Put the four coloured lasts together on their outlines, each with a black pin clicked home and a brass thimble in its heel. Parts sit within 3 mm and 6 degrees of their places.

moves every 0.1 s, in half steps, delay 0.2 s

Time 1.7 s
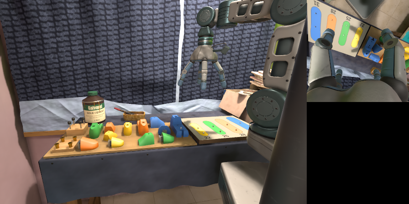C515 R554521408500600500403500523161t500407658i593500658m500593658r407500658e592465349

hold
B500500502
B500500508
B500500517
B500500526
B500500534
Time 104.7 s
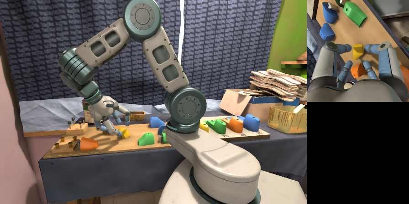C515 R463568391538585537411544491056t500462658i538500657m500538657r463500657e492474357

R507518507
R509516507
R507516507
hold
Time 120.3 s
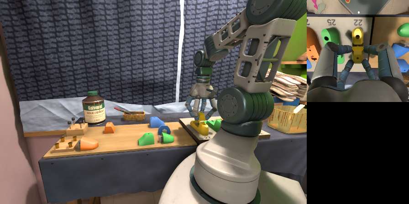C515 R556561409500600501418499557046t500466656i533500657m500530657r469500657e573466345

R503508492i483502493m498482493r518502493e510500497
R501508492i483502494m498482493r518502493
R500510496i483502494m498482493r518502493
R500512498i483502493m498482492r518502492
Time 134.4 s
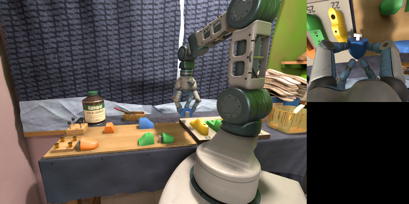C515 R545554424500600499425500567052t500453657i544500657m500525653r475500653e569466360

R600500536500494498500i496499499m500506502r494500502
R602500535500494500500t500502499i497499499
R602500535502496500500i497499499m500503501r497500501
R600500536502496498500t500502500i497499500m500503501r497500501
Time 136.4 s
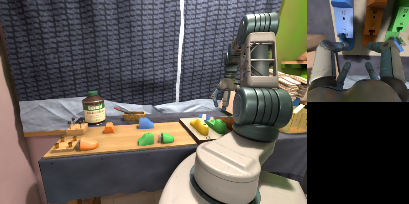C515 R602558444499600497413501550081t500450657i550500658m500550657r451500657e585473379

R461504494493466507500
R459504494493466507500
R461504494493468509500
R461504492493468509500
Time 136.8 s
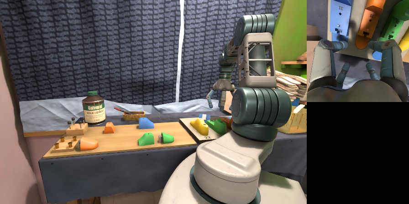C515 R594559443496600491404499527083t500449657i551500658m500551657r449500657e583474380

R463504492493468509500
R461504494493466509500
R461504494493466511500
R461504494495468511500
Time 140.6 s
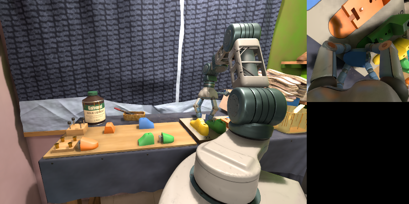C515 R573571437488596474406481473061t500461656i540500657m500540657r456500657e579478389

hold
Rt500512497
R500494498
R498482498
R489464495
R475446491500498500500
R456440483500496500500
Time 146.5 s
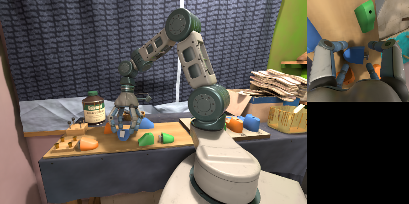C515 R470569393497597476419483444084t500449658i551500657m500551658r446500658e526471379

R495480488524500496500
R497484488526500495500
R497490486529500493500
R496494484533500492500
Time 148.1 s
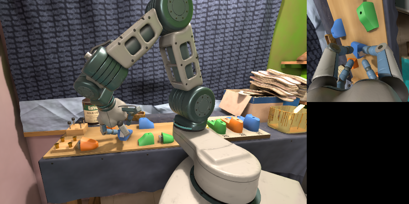C515 R467565383513571569422550463031t500475655i524500655m500524655r475500655e505471348

R499512488530500495500i506500503m500506503r494500503
R499514490526500495500
R497514492520500496500
R500514496516500498500
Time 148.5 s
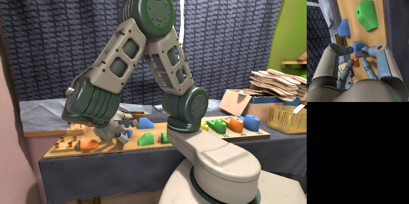C515 R467567380515555582424560474039t500471657i529500657m500529657r471500657e494478335

R500512498512500499500
R500510498508500497500
R500506500
hold
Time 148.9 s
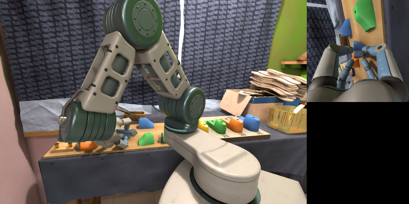C515 R467570380516548586425563479040t500471657i529500657m500529657r471500657e488483329

hold
hold
R502504504
R503506510500500502500
R503504512
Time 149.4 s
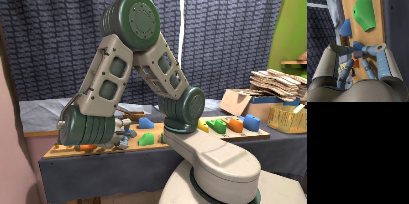C515 R467570380516549586425563479040t500471657i529500657m500529657r471500657e488483329

R503502510
R501504508
R501506508
R501504508
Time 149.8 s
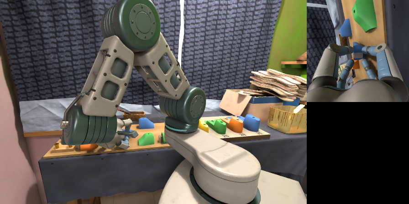C515 R467571382516549586424562479040t500471657i529500657m500529657r471500657e488484330

R503502508
R501502506
hold
R500502500
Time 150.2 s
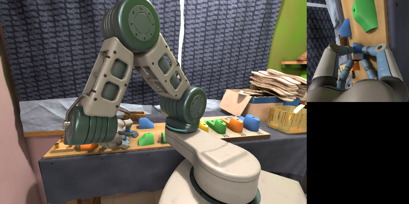C515 R468572384516548586424562479040t500471657i529500657m500529657r471500657e488484331

Rt500505500i495500500m500496500r505500500
hold
Rt500505500m500496500
Rt500499500i495500500m500496500r499500500
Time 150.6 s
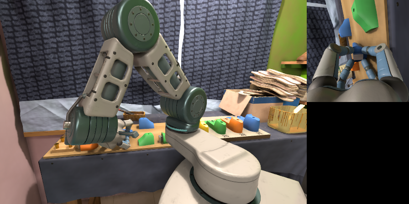C515 R467572384516548586424562479034t500474658i526500657m500527657r473500657e488484331

R500500500t500501499i499500499m500499499r502500499
Rt500506498i492500497m500492497r509500497
Rt500510496i487500494m500488494r515500494
hold
R500502500500498500500t500509496i486500494m500486494r515500494
Rt500510496i485500493m500484493r515500493
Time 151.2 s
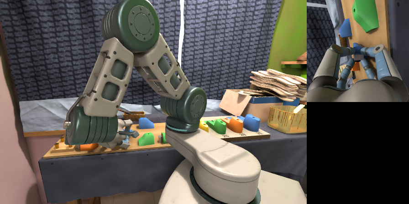C515 R468571384516548586424562479030t500476657i523500657m500525657r476500657e488484331

Ri483500492m500483492r517500492
Rt500510496
hold
Rm500483492
R500500498
R500492498
R500480500498502502500
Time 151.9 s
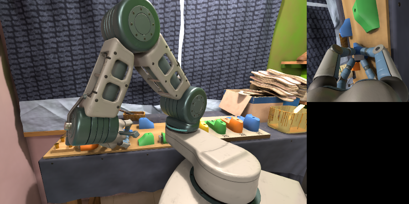C515 R468571384515548587424562479028t500477656i523500657m500524657r477500657e488484330

R500468502500502504500t500506498i485500493m500485494r511500495
R500466502503506510500t500502499i488500494m500488495r508500496
R500468500504510516500
R498476500504514524500t500503498i486500493m500485493r509501495
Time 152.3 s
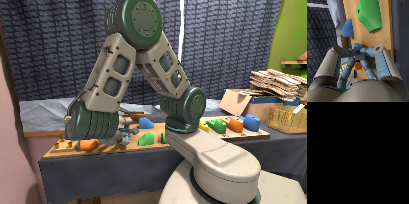C515 R468567384515548586423561480025t500481655i523500657m500524657r480500656e490481332

R500488500507516529500t500505497i484501492m501484492r511501494
R500498500510518533500t500506497i482501491m501482491r513501493
R500500502510518533500t500505498i482501492m501482492r513501494
R500500502510518533500i483501492m501482492r513501494
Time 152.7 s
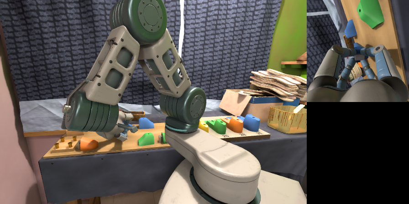C515 R468563384516547587410543493024t500481655i523500656m500524656r480500656e492480333

R500500500510518533500i483501492m501482492r513501494
R500500500508518533500i483501492m501482492r513501494
R500500502508516533500i483501492m501482492r513501494
R500500502508516533500i483502492m501482492r513502494
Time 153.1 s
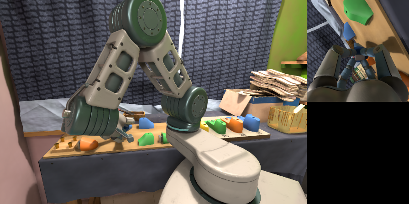C515 R468563384516546587402520507024t500481655i523500656m500524656r480500656e491482332

R500500502508518533500i483502492m502482492r513502494
R500500502508518533500i483502492m502482492r512502494
R500500502510516533500i483502491m502482491r512502493e495498494
R500498500510516533500i483502491m502482491r512502493
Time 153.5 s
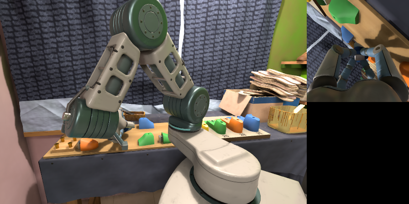C515 R468563385516545588402495520024t500481655i523500656m500524657r480500656e492483332

R500498500508516533500i483502491m502482491r512502493
R502500502508518533500i483502492m502482491r512502494e496502498
R500500502508516533500i483503492m502482491r511503495
R498500500510516533500i483503492m502482491r511503495e495498494
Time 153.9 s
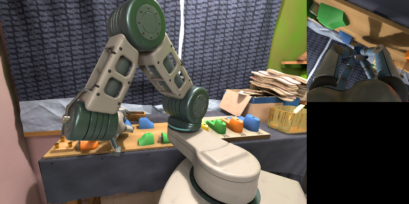C515 R468563385516543589408473529024t500481655i523500656m500524656r480500655e491483332

R500500502510516535500i482503491m502482491r511503495
R500500500510516535500i482503491m503482491r511503495
R500500502508516533500i482503491m503482491r511503495e498502498
R502500502508516533500t500504498i482503491m503482491r511503495e494498497
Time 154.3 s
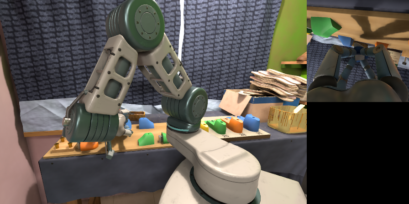C515 R467563385516541590424446538024t500481655i523500656m500524656r480500655e490484331

R500500500508516533500i482503491m503482491r511503495
R500500500510516535500i483503491m503481491r511503495e495502494
R500500502510516535500i483503491m503481490r510503495
R498500502508516533500i483503491m503481490r510503495e494502499
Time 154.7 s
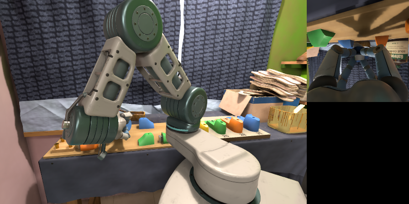C515 R468563386516540590442430542025t500480655i523500656m500524656r480500656e489484330

R500498502508516533500i483503492m503482491r510503495
R500500500510514535500i483503491m503483491r510503495e495498492
R502500500510514535500i483503491m503482491r510503495
R500500502508514533500i483503491m503482491r510503495
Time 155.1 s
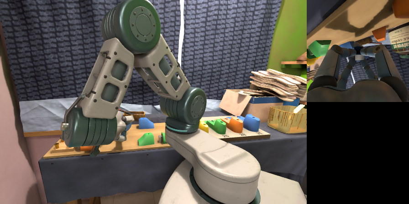C515 R468563386516539591470414542024t500480655i523500656m500524656r480500656e488485329

R500500502508514533500t501504499i483503492m503482491r510503496e494500497
R500500502510514535500i483503492m503482491r510503496
R500500500510514535500i483503492m504482491r509503496
R502498502508516535500t501504498i482503491m504482490r509504495e492498497
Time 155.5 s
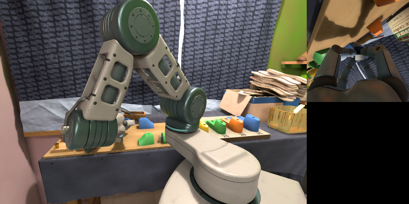C515 R468563386516537591493408539025t500480655i523500656m500524656r480500656e487485328

R500500502508514535500t501504498i482503491m504482490r509504495
R498500500510514535500i482503491m504482491r509504495
R502500502510514535500t501503499i482504492m504482492r509504496e495502494
R500500502510514533500i482504491m504482491r509504496
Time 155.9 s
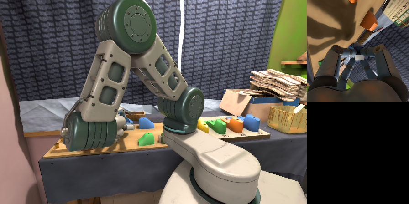C515 R468563387517535592525408531025t500480655i523500656m500524656r480500655e486486328

R498502500510514533500i482504491m504482491r509504496
R500504502508514535500t501503498i482504491m504481490r509504496e494502497
R500506502508512535500t501503498i482504491m504481490r509504496
R500508500510512533500t501503499i482504491m504482491r508504496
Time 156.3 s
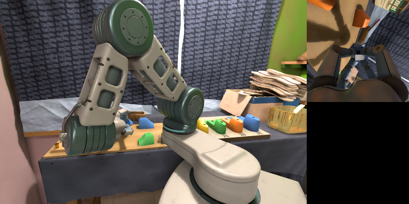C515 R468563387518534592547415522025t500480655i523500656m500524656r480500656e484486327

R502512500510512533500t501503499i482504491m504482491r508504496
R500514500507510527500t501503499i482504491m504482491r508504496
R500514500504506520500t501503499i482504491m504482491r508504497
R500510500503504512500t501503499i482504491m504482491r508504497
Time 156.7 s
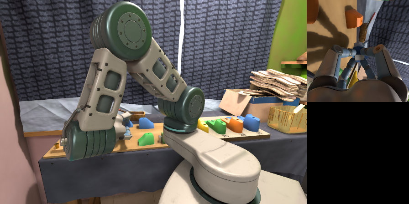C515 R468566387518532593570429512025t500480655i523500656m500524656r480500655e483489326

R500506500t501503499i482504491m505482491r508504497
R500504500t501503499i482504491m505482491r508504497
R500502500t501503499i482504491m505482491r508504497
Rt501503499i482504491m505482491r508504497
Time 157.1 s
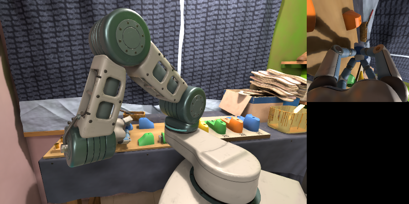C515 R468567387518532593573433509025t500480656i523500656m500524656r480500656e483491325

Rt501503499i482504491m505482491r507504496
Rt501503499i482504491m505482491r507504496
Rt501503499i482504491m505482491r507504497
R500502500498500500500t501503499i482504491m505482491r507504497
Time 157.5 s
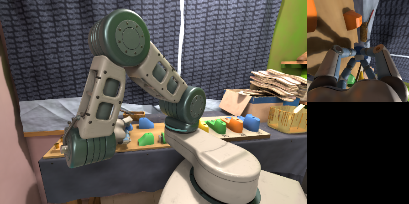C515 R468567387518532593573433509025t500480656i523500656m500524656r480500656e483491325

R500506500t501503499i482504491m505482491r507504497
R500510502498502502500t501503499i482504491m505482491r507504497
R500512502t501503499i482504491m505482491r507505497
R500510500498500502500t501503499i482504491m505482491r507505497
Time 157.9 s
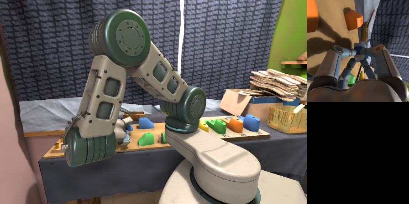C515 R468569387518533593574433510025t500480656i523500656m500524656r480500656e483491326

R500508500t501502499i486503494m503486494r505503498
Rt500501499i495501498m501495498r502501499
Rt500499500i501500500m500501500r499500500
Rt500497500i503500500m500503500r497500500
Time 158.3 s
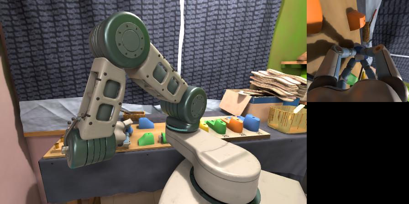C515 R468570387517534592574434510026t500480656i523500657m500524656r480500656e483492326

hold
hold
Rt500495501i504500500m500504500r495500501
R500498500t500494501i505500500m500505500r494500501
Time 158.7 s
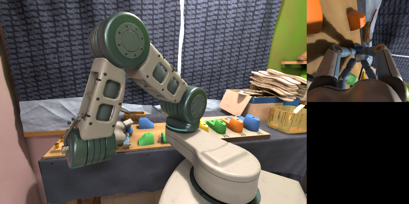C515 R468570387517534592574434510031t500477656i526500657m500527657r477500656e483492326

R500496500t500494501i504500500r494500501
R500496496t500496501i502500501m500501501r496500501
R499498492
R499500488
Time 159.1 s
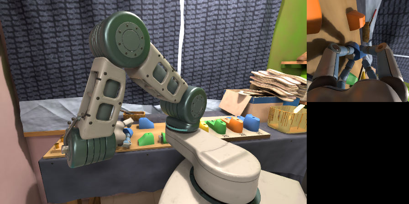C515 R468570387517534592574434510042t500471657i530500657m500531657r471500657e483492326

R499500488t500499500r499500500
R497500486r499500500
R497500486
R496500484
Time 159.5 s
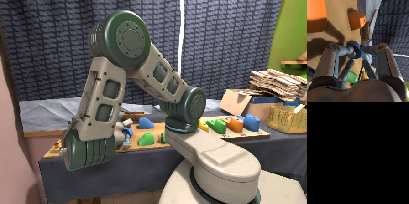C515 R467570384517534592574434510043t500469657i531500658m500531658r470500657e483492324

R499498486
R499498488
R499500488
R497500492
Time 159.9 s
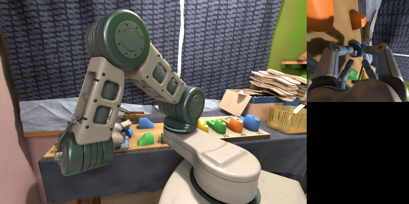C515 R467570382517534592574434510043t500469657i531500658m500531658r469500657e483492322

R498496496498500500500
R500492500496500498500
R502490500496500496500
R500486500493498493500
